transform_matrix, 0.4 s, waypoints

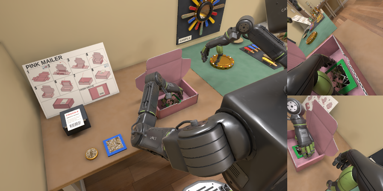R 516 -209 199, -8 13 -99, 85 53 0, 42, tips 15 18 125, 21 75 125, 4 75 125, -12 76 122, -28 78 110. L 513 7 18, 6 -1 -100, -5 100 -1, 96, tips 15 12 123, 21 -105 124, 4 -106 125, -13 -107 122, -28 -104 102. Base. Camera -115 400 786, 67 -25 -70, -41 -91 -8
right matrix: -0.527 0.846 -0.085 0.516 0.836 0.533 0.128 -0.209 0.154 -0.003 -0.988 0.199; gripper: 0.042; thumb: 0.015 0.018 0.125; index: 0.021 0.075 0.125; middle: 0.004 0.075 0.125; ring: -0.012 0.076 0.122; little: -0.028 0.078 0.110
left matrix: -0.997 -0.052 0.063 0.513 -0.053 0.999 -0.010 0.007 -0.063 -0.014 -0.998 0.018; gripper: 0.096; thumb: 0.015 0.012 0.123; index: 0.021 -0.105 0.124; middle: 0.004 -0.106 0.125; ring: -0.013 -0.107 0.122; little: -0.028 -0.104 0.102
base: 0.000 0.000 0.000

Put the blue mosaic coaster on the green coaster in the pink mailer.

right matrix: -0.526 0.846 -0.085 0.516 0.836 0.533 0.127 -0.209 0.153 -0.004 -0.988 0.199; middle: 0.004 0.075 0.126
left matrix: -0.996 -0.079 0.047 0.511 -0.079 0.997 0.001 0.014 -0.047 -0.002 -0.999 0.085; thumb: 0.015 0.013 0.123; index: 0.021 -0.106 0.124; middle: 0.004 -0.107 0.125; ring: -0.012 -0.107 0.122; little: -0.028 -0.104 0.103
